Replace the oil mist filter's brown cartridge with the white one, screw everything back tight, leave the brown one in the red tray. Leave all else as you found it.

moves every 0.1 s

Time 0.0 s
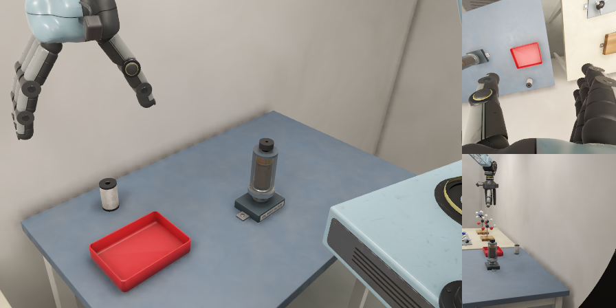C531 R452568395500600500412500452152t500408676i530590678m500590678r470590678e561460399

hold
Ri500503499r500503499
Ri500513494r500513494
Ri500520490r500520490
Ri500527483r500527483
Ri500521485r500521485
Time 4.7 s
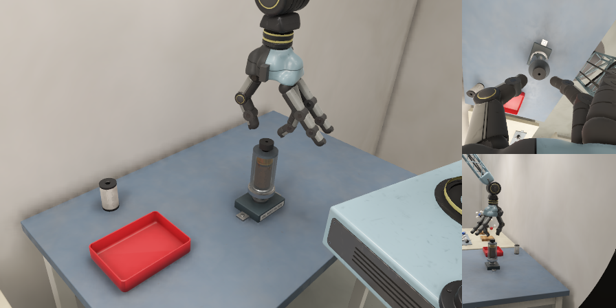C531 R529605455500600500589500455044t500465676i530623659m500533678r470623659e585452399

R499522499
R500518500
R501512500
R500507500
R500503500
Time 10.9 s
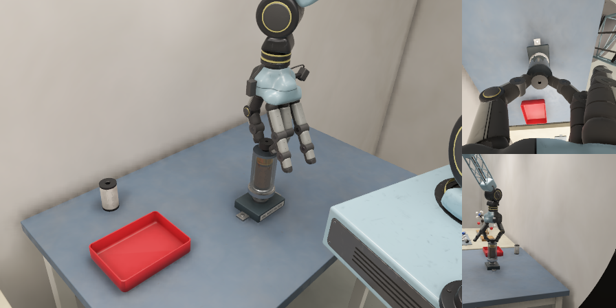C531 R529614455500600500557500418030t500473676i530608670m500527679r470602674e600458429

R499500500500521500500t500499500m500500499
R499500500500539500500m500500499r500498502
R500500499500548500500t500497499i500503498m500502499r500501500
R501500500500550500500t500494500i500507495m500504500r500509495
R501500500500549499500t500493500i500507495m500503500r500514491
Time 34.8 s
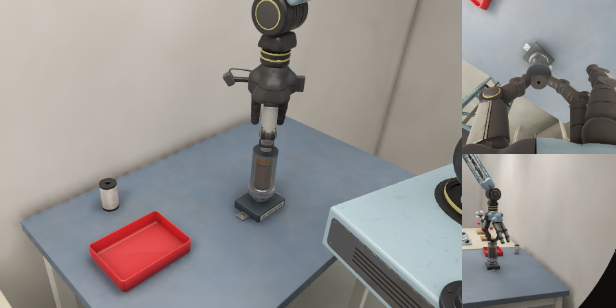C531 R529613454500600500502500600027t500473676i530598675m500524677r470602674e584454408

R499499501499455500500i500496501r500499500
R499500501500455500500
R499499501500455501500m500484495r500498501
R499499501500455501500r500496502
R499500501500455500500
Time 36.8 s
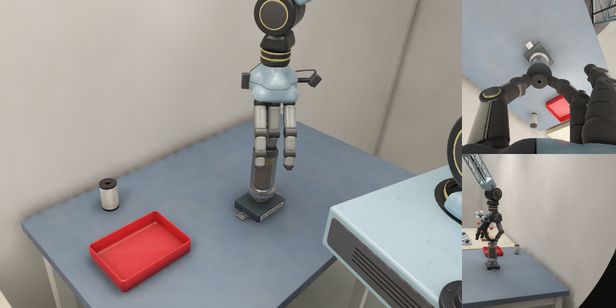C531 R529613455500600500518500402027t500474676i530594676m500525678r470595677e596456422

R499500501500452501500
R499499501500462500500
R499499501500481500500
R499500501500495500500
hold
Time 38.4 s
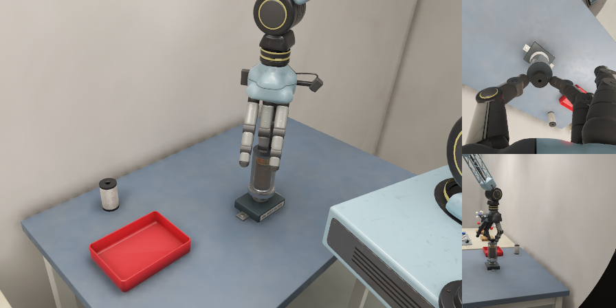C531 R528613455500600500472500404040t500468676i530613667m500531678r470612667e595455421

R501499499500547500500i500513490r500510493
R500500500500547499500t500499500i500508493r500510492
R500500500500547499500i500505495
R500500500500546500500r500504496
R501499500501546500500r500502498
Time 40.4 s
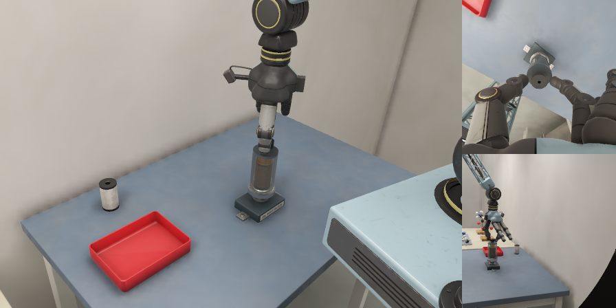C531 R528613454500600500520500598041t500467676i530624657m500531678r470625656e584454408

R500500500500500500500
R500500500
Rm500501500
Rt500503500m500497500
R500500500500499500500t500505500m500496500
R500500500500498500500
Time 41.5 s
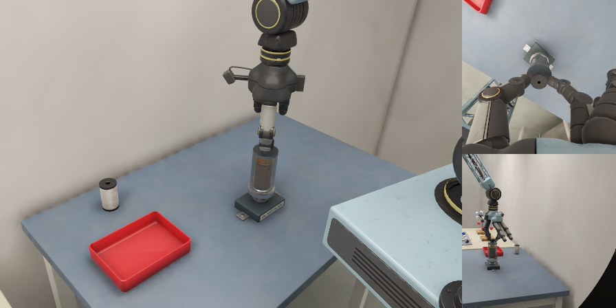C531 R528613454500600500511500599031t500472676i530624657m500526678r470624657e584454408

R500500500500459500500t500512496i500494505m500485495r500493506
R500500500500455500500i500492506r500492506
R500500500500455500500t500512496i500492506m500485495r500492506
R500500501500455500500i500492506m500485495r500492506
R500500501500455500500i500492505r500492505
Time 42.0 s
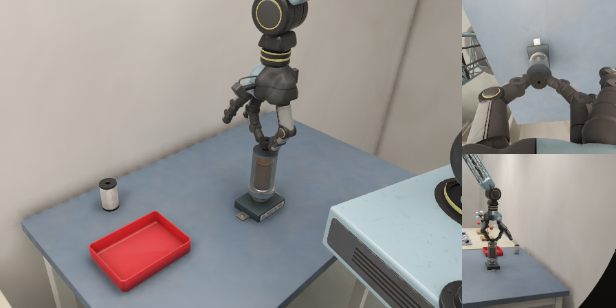C531 R529613454500600500437500578027t500473675i530614665m500524677r470613666e586454410

R499499501500455500500i500492505r500492505
R499499501499456500500i500492505r500492505
R499500501499456500500t500512497i500493504r500492505
R499500501500455501500i500493504r500492504
R499499501500455501500i500493504r500493504
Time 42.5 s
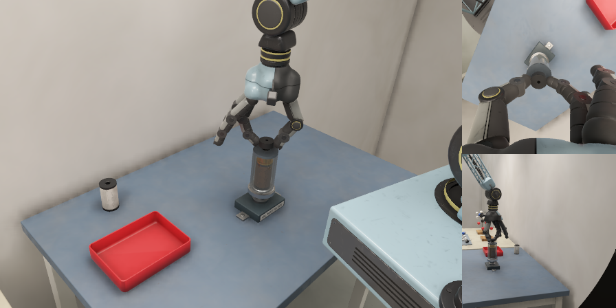C531 R529613454500600500400500499027t500473676i530602672m500524677r470599674e589454414

R499500501500455500500i500494503r500494503
R499500501500454500500i500494503
R499499501500453500500
R499500501499453500500
R499500501499454500500
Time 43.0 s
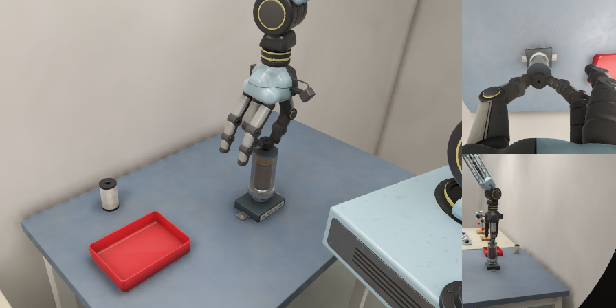C531 R529613454500600500428500431027t500473676i530595676m500524677r470595676e592455417

R499499501500454501500
R499499501500453501500
R499499501500453500500
R499500501500454500500e510503513
R499499500500453500500
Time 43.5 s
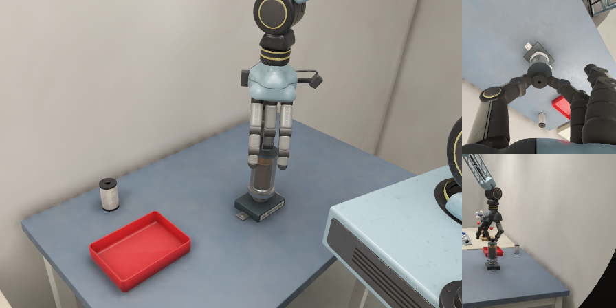C531 R528613455500600500504500400027t500475676i530595676m500525677r470595676e596455421

R500499501500452500500
R499499500500457500500
R499500500500475501500
hold
hold
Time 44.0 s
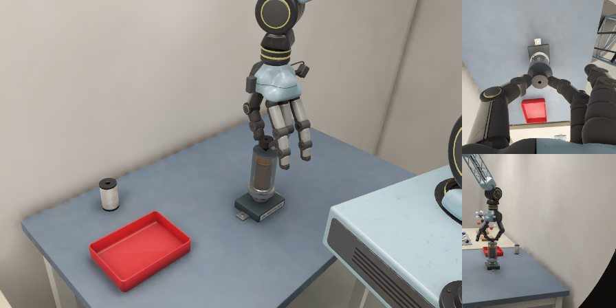C531 R528612455500600500558500419027t500475676i530595676m500526678r470595676e600456426

R500494500500502500500
R500487500500504500500
R497480495500506500500
R494480487500507500500
R488493473500507500500
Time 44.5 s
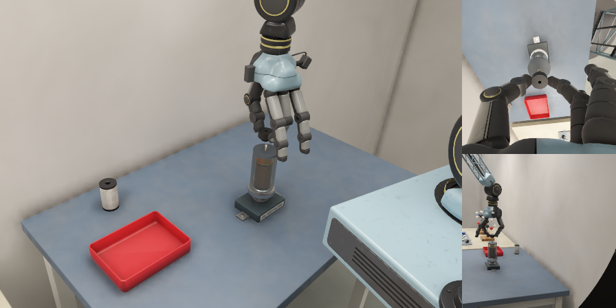C531 R527605453500600500552501415027t500475676i530595676m500526678r470595676e601454418

R483508461500506499500
R480520458499506499500
R480525460499506500500e479509521
R483530462499506500500e478514533
R484534464500506501500e474519540
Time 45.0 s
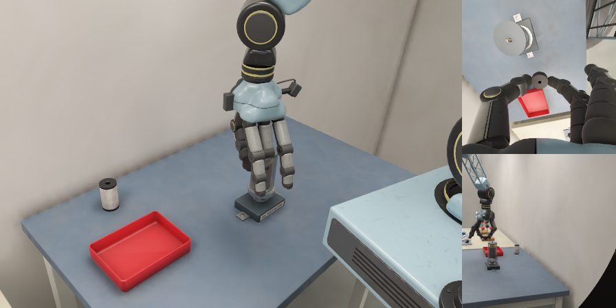C531 R518615432501600500542500409027t500475676i530595676m500526678r470595676e591457424

R484538466500507501500e467524542
R486541469500507501500e461528540
R488544473499507500500e457532538
R490546478499507500500e455536534
R492546484500506501500e454533522
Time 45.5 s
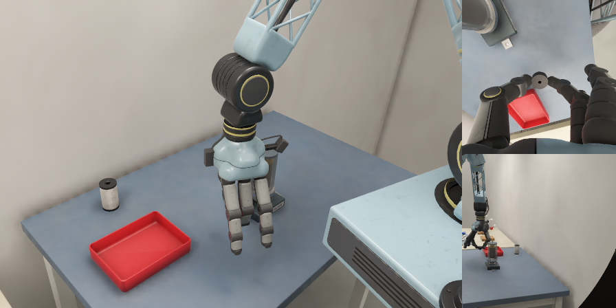C531 R511637417501600500531499405027t500475676i530595676m500526678r470595676e570472444

R495545489500506501500
R498537493500506501500e459517493
R499528497500506500500e468511487
R500516500501504500500e481506490
R501509501501503500500e490503495
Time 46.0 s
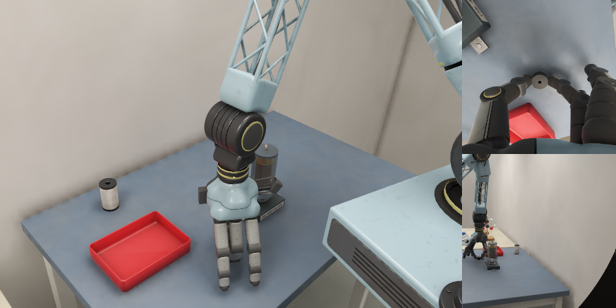C531 R509655413500600500521500402027t500475676i530595676m500526678r470595676e551482443

R501503501500502501500
hold
hold
R500501500t500508497m500486496
R500501500500501500500t500503499m500494499
R500500501500502500500t500499500m500500501
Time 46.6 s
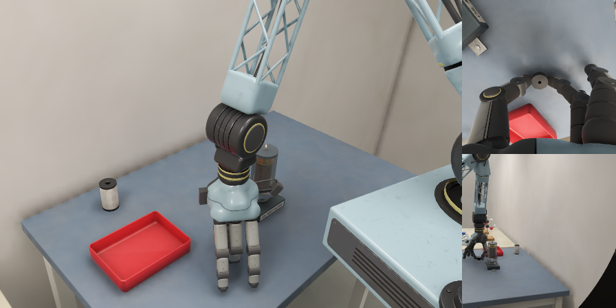C531 R509655413499600500519500402028t500475675i530595676m500526677r470595676e551482443

R500499501500502499500m500501500
R500499500500502499500
R500498500500503500500t500499500m500500499
R501492500500511500500t500498500m500502500
R501486501501521500500t500492500i500507497m500506500r500507497
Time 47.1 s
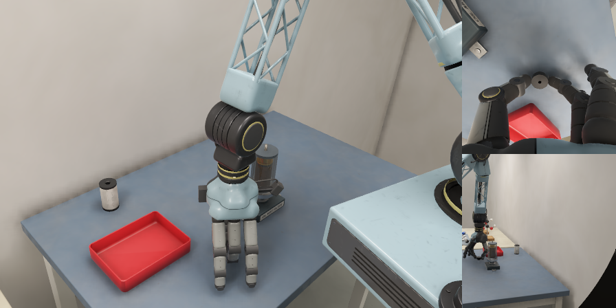C531 R509654413500600500511500401032t500473676i530595676m500528678r470595676e552481442

R501477502501531500500t500488500i500516491m500510500r500517491
R502468504500538500500t500487500i500517491m500511500r500518489
R506460513500541500500t500488500i500516490m500511500r500515490
R510456521500542500500t500488500i500513490m500511500r500513490
R512456526500542500500t500490500i500511491r500511492
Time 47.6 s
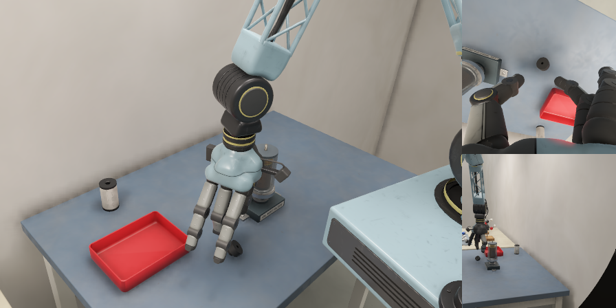C531 R512637419500600501447500415063t500457676i530616664m500543678r470617663e568467432

R514457529499541500500r500507494
R515459532499541499500
R516460534500541499500i500502498r500502498
R516462534500542499500r500504496
R516462535500542500500
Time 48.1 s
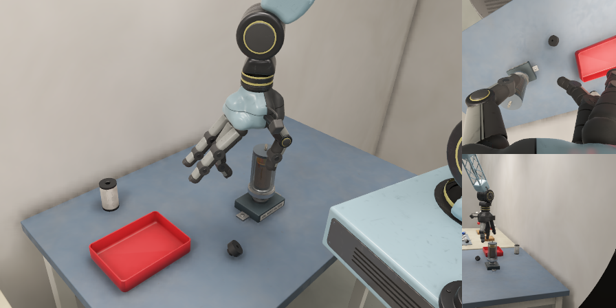C531 R519615435500600500403500475074t500450676i530624657m500548678r470622660e589455418

R517464537500541500500
R517467537500541499500r500503497
R516479534500541499500
R514494530500539499500
R509519518500528499500
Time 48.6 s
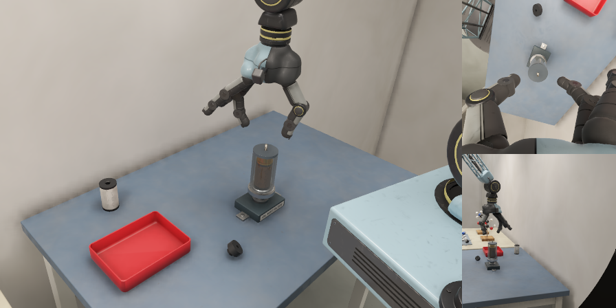C531 R528602453500600500412500548074t500450676i530625657m500548678r470621660e597452408

R503538507501516499500r500503497e486510536
R500541500501506500500
R500531499
R500518499r500503497
R500511499
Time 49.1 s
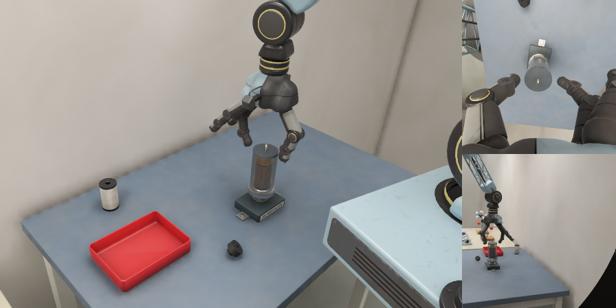C531 R528618455500600500421500561074t500450676i530625657m500548678r470620661e590457423

R500505500500500500500r500503497
Rr500503497
Rr500503497
Rr500507494
hold
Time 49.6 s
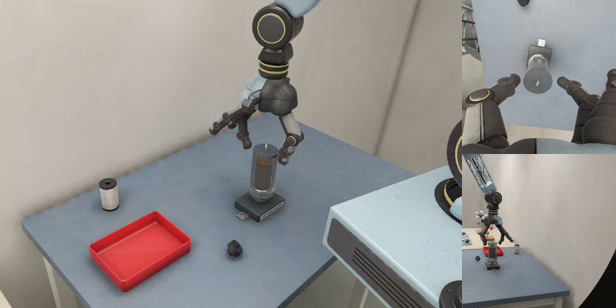C531 R528619455500600500421500561074t500450676i530625657m500548678r470620661e590457424

Rr500508493
Rt500502500m500498500r500503497
R502500499500501500500t500505500m500495500
R503501499
R502501500500502500500t500505500m500495500
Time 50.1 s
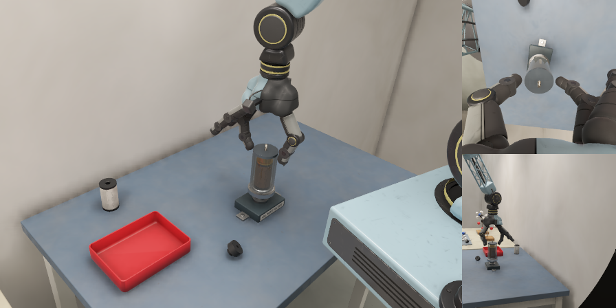C531 R529620454500600500421500562066t500454676i530625657m500543678r470625657e590457423

Rt500505500m500495500
R500500500500502500500t500505500m500495500
Rt500505500m500495500
R500499500500502500500t500505500m500495500
Rt500505500m500495500
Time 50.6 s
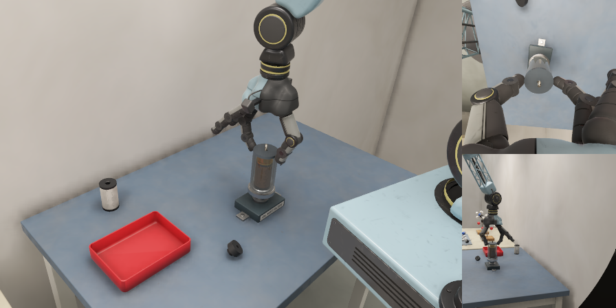C531 R529620454500600500423500564055t500460676i530625657m500538678r470625657e589457423

R500500500500502500500t500503499i500500501m500495499r500499501
Rt500511498i500497503m500482496r500494505
R500500500500502500500t500519495i500493506m500471491r500493506
R500499500500502500500t500521494i500493506m500468489r500492506
R500493500500504500500t500523494i500492506m500467489r500492506
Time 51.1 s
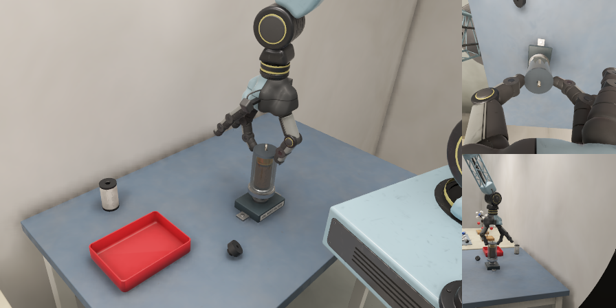C531 R529619454500600500426500567051t500462676i530618662m500535678r470617663e589457423

R500485500500507500500i500492506r500492506
R500474500500511500500i500492506r500492505
R501465500500513500500i500492505r500492505
R500455500500514500500i500492505r500492505
R500447500500514500500i500492505r500492505
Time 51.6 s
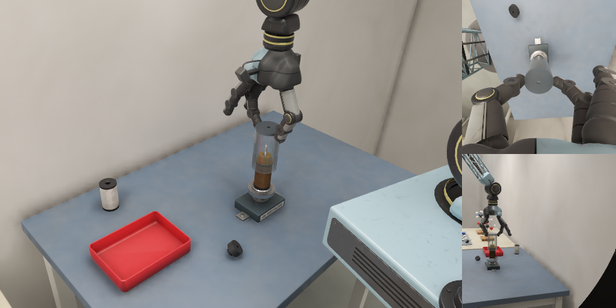C531 R529602454500600500442500581050t500462676i530606671m500536678r470605671e595452410

R500443501500514499500i500492505r500492505
R496446503500514499500i500492504r500493503
R479467510499515500500
R461492518499515500500
R452514523499514499500i500497501r500498501
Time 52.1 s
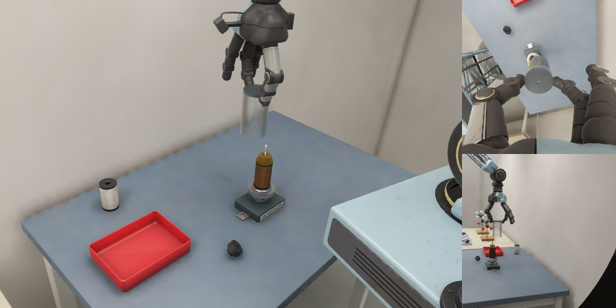C531 R518585459500600500465500594050t500462676i530597675m500536678r470596675e598450401

R452523522500514499500
R456529519501514500500
R458535519501514501500
R462541518501514501500
R466544515501514501500
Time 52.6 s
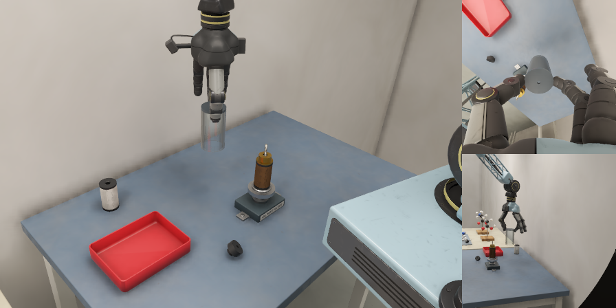C531 R497603469501600499490501600050t500462676i530595676m500536678r470595676e579461427

R472548512501514501500
R478551510501514501500e466526529
R485552507501514501500
R491550505501514501500
R495541502501513501500
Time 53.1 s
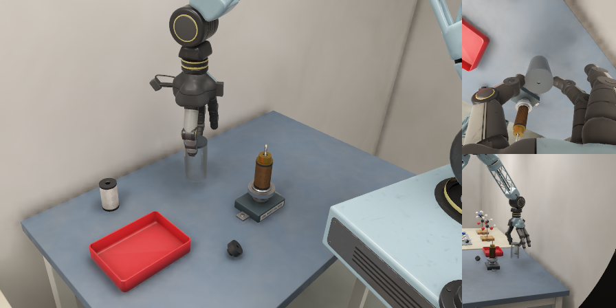C531 R487628473501600499516500599050t500462676i530595676m500536678r470595676e561474441

R498530500501511501500
R501517500501509501500
R502509500501507501500
hold
R500503500500501500500
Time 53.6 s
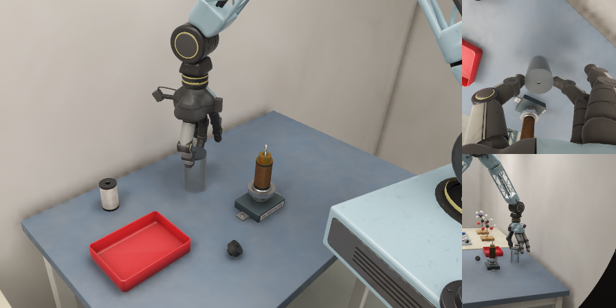C531 R487635473500600500528500596050t500462676i530595676m500536677r470595676e556478442

hold
hold
R500502500t500517496m500475493
R500502500500501500500t500506499m500491498
R500501500500502500500t500499500m500500501
Rm500501500
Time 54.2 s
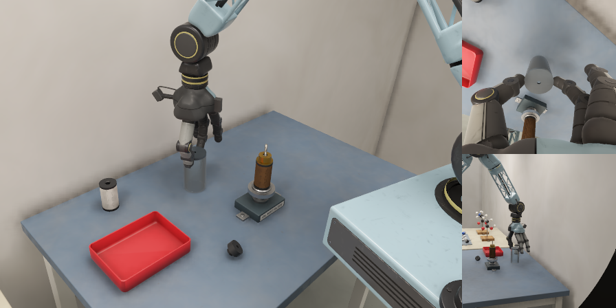C531 R487635473500600500530500595054t500460676i530595676m500537678r470595676e556478442

R500500500500501500500t500499500
R501499500500501500500
R501493501t500497500m500502500
R501486500t500493500i500510495m500506500r500510495
R502476499t500490500i500519489m500510500r500517491
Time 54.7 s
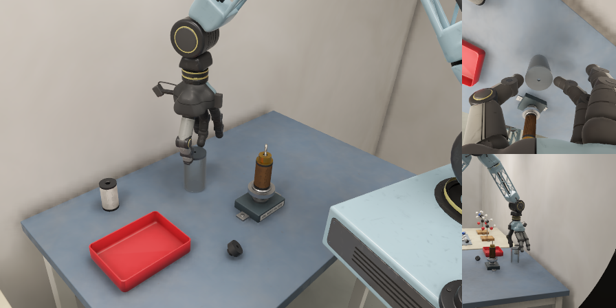C531 R487631473500600500531500595062t500456676i530600674m500542678r470600674e557476440

R506468497500503500500t500493500i500520488m500507500r500517490
R517461492500519500500i500518488r500516489
R528460487500535500500t500499500i500511492r500514490
R537462483500544499500i500508494r500511492e530471460
R542468481500546499500
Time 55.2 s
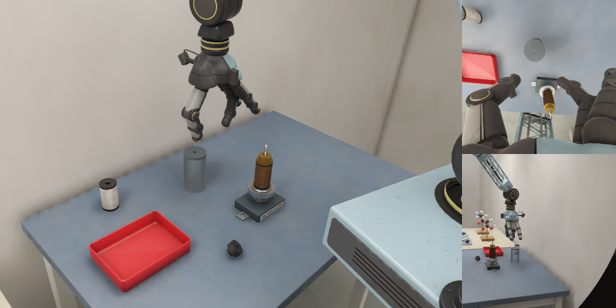C531 R500612467500600500573500568072t500451676i530623659m500547678r470624658e569463425

R545473480500546499500r500502498
R546477478500545500500i500501499
R548485478499545499500r500503497
R547493479499545499500
R536503484499542499500
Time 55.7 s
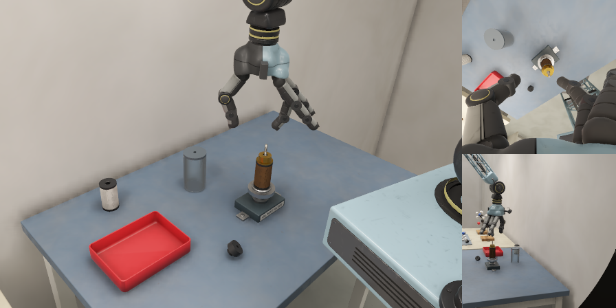C531 R524603457499600500600501493072t500451676i530624657m500547678r470622659e586453405

R523511489500537499500
R511513495500529499500
R504510498500520499500
R502505500500511499500
hold
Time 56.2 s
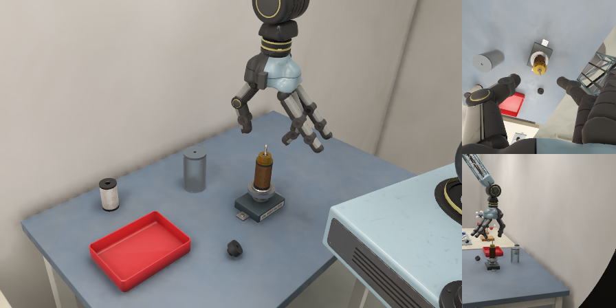C531 R528608455500600500589500455072t500451676i530624657m500547678r470622659e586453404

hold
hold
R500505500t500504500m500497500r500502498
R501511500t500507500m500493500
R501519500t500510500m500490500
R501524500t500511500m500489500r500503497
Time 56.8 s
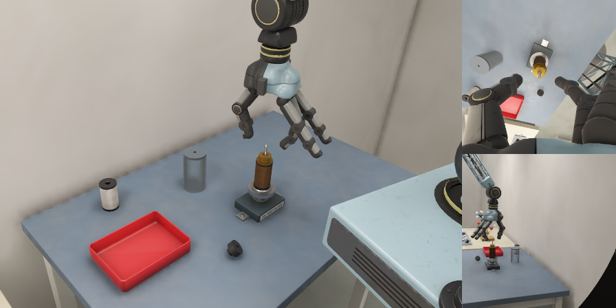C531 R528612455500600500589500455061t500457676i530624657m500541678r470621660e583454406

R501524500t500501500m500499500
R500520501t500506499i500498502m500491498r500502498
R501514500500500501500t500501500i500500499m500499500r500504496
R501509500t500505500i500500499m500496500r500504496
Rt500504500m500498501
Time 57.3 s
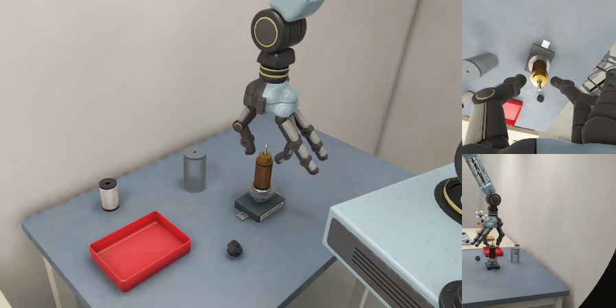C531 R529622455500600500589500455047t500463676i530623658m500534678r470620661e577457412

Rt500501500m500500501
Rt500508498i500500501m500487497r500503498
R500500500t500501500i500501500m500499500r500505496
Rt500502500i500499501m500496499r500504496
Rt500499501i500499500m500504501
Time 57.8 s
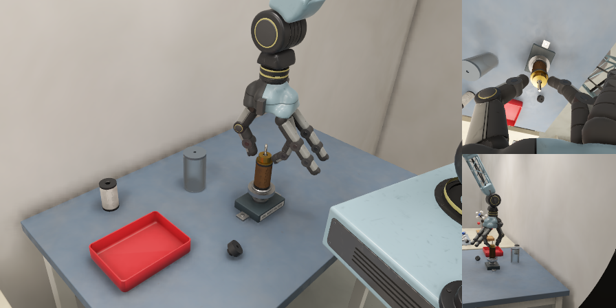C531 R529622455500600500589500455037t500468675i530624657m500528677r470623659e577457412

Rt500500501m500500501
Rt500504501i500501499m500497501
R500500500500499500500
R499501500500498500500t500505500m500495500
R499501499500498500500t500506500m500495500
